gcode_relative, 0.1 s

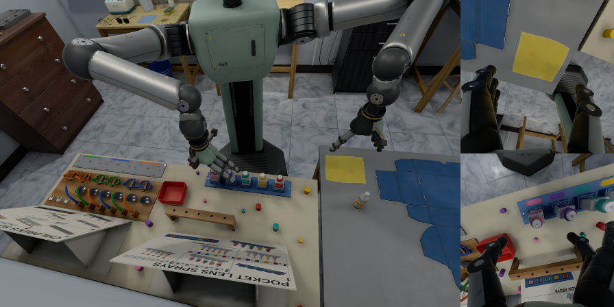R 472 -130 882, 0 0 -100, 37 93 0, 102, tips 0 -61 145, 23 102 129, 0 58 147, -23 102 129. L 419 393 890, -1 0 -100, 4 -100 0, 126, tips 0 76 145, 23 -74 147, 0 -74 147, -23 -74 147. Base. Camera 916 24 1557, -60 -9 -79, 1 99 -12

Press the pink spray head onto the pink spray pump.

T1 G91 G1 X2.7 Y-1.2 Z-1.8 A0.1 B-0.2 C0.7 S87.0
T1 M100 (thumb) 0.0 1.5 0.3
T1 M100 (middle) 0.0 -3.5 0.2
